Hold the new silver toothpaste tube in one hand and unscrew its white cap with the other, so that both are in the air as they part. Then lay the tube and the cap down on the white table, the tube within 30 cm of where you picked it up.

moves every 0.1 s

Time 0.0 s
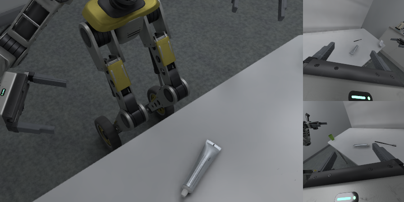C552 R449637351598519496494510401110e394657418 L567622414482527405402489516110e594651520

R500500500500500500460 L500500500500500500460
R507502499502501502460 L500501499500500499460
R519506498505503504460 L500502497500501498460
R531510497509505507473 L500503495500502498470
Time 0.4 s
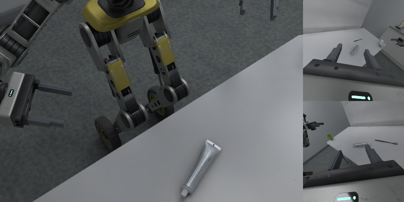C552 R454639351597523495491515402056e394657418 L567623413482527406402491516052e594651520

R539514496511506509500 L500504494500503497500
R543516495513508510500 L499504493500504496500
R544516495513509510500 L499505492501505495500
R542515495513509510500 L499506491501505495500
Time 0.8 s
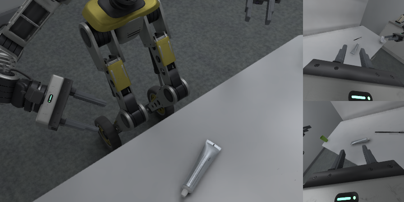C552 R473645349591539490477531408053e392653414 L567625409477530407403497523040e594651517

R540514495512510509500 L499506491500505494500
R539515495512511509500 L498506491500505494500
R538515495512511509500e505477472 L499506491500505494500
R536514495512512509500e511480470 L499506490500505494500
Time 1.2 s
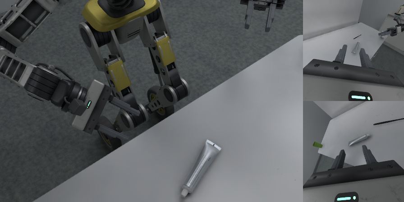C552 R490652347583554485458542420053e393644403 L566627405473532409405505530040e595650514

R533514495511513509500e518488471 L498507490500505495500
R531514495511513509500 L498506491500506495500
R530513495511513509500 L499506492500506494500
R528513496510514509500 L499506492499505494500
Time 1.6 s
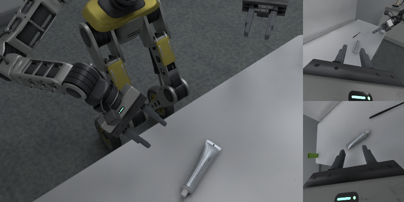C552 R504658345571568480437546437053e403642392 L566630401468534412408514538040e595650510

R526513496509514508500 L498506491499505495500
R525512496508514508500 L498506491500506495500
R524512496508515508500 L498506492500506494500
R522512497508515508500 L498506492499505495500
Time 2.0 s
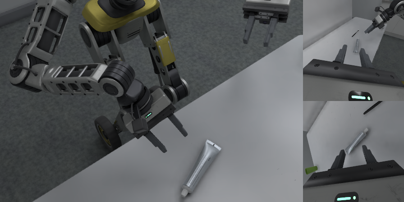C552 R515664343556579475420544459053e420647385 L565633398464536414414521546040e595650506

R520512497508515508500 L497506492499506495500
R518512497507516508500 L498506492499506495500
R517512497506516507500 L498506492499506495500
R515511497505516507500 L497505493499506494500
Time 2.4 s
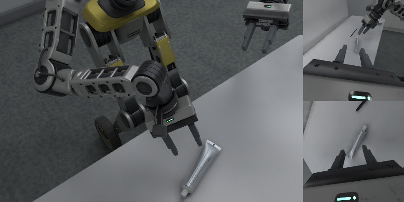C552 R522668342542586472410538481053e436648382 L564635394459538417419527552040e595650502

R513511497505516507500 L497505493499505495500
R512510498504517507500 L498506493499505495500
R511510498504517507500 L498506493499506495500
R509510498503516507500 L497505493499506495500
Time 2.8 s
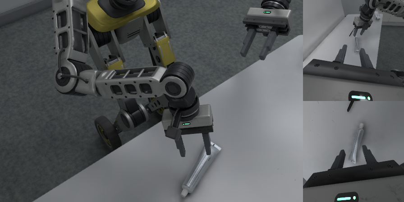C552 R527674341523593470404527510053e450647381 L563638391455540420427535559040e595649499

R507510498502516507500e524493499 L497505493499506495500
R505510498502517507500e520486496 L497505493499506495500
R504509498501517507500e518482494 L498505494498506495500
R502509498501517507500e518482495 L497505495498505496500
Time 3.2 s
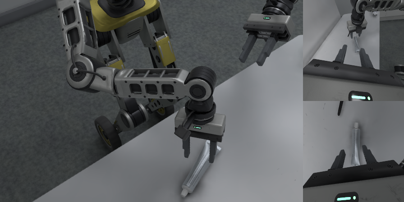C552 R530678340505595468408516535053e459642380 L561640388451542424436542564040e594649495

R500509498500517507500e517483496 L497504495499504497500
R499507499499515506500e516487498 L498503496499503498500
R499505499499512505500e514491500 L499502497500502498500
R500503500500507503500e509495501 L499501498500502499500
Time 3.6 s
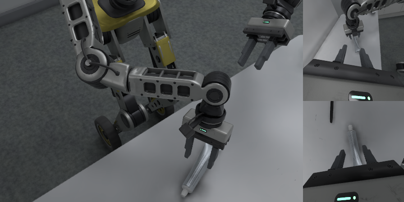C552 R529681340490594468416509553053e466636379 L561641386449543425440545567040e593649493

R499502500500503501500
hold
R500500500
hold
R500506498
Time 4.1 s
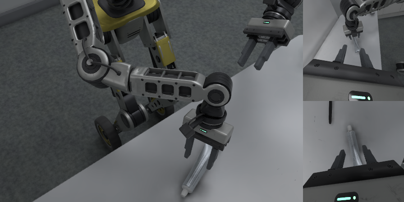C552 R529681340489594468416509554053e467636379 L560641386449543426441545567040e593649492

R500515495
R499523492
R498526491
R498524492
